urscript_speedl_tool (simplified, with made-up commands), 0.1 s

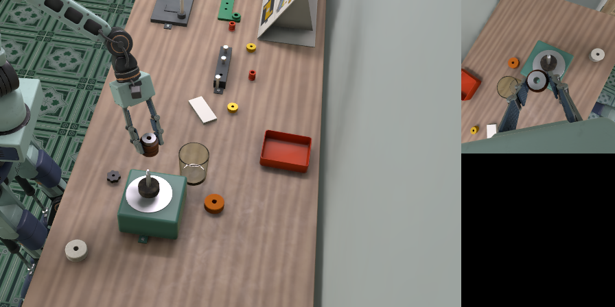R -133 1277 1109, 28 87 -40, -82 0 -58, 48. Base. Camera 2388, 5 76 64, 100 -7 0

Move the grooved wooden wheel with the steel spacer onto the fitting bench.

speedl(in_tool([-0.180, -0.095, 0.050, 0.13, -0.03, -0.26]), a=5)
rq_move(184)
set_base([0.000, 0.000, 0.00])
